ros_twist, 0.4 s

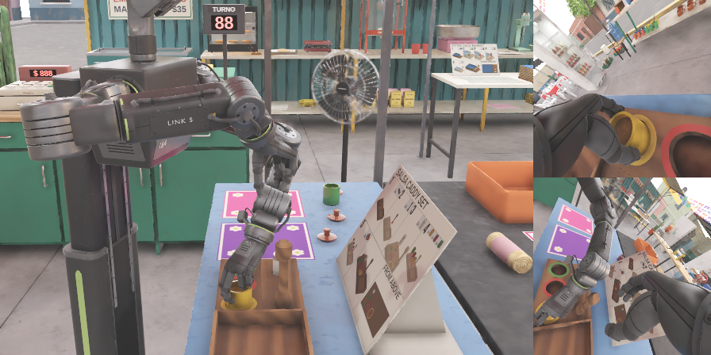R 451 -252 321, 0 0 -100, 34 94 0, 44, tips 13 11 104, 20 67 105, 5 68 105, -8 34 56, -17 33 50. L 364 -205 60, 0 0 -100, 34 94 0, 49, tips 13 -8 105, 20 -70 105, 5 -70 105, -8 -36 47, -18 -35 43. Base. Camera 768 -1231 670, -30 90 -31, 95 31 0

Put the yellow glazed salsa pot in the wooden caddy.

right_twist: {linear: {x: 0.000, y: 0.000, z: 0.000}, angular: {x: 0.00, y: 0.00, z: 0.00}}
right_gripper: {position: 0.044}
right_thumb: {thumb_x: 0.000, thumb_y: 0.000, thumb_z: 0.000}
right_index: {index_x: 0.000, index_y: 0.000, index_z: 0.000}
right_middle: {middle_x: 0.000, middle_y: 0.000, middle_z: 0.000}
right_ring: {ring_x: 0.000, ring_y: 0.000, ring_z: 0.000}
right_little: {little_x: 0.000, little_y: 0.000, little_z: 0.000}
left_twist: {linear: {x: 0.000, y: 0.000, z: 0.007}, angular: {x: 0.00, y: 0.00, z: 0.00}}
left_gripper: {position: 0.055}
left_thumb: {thumb_x: -0.003, thumb_y: 0.057, thumb_z: 0.007}
left_index: {index_x: 0.004, index_y: -0.032, index_z: 0.002}
left_middle: {middle_x: -0.001, middle_y: -0.034, middle_z: 0.006}
left_ring: {ring_x: 0.000, ring_y: 0.000, ring_z: 0.000}
left_little: {little_x: 0.000, little_y: 0.000, little_z: 0.000}
cmd_vel: {linear: {x: 0.000, y: 0.000}, angular: {z: 0.000}}
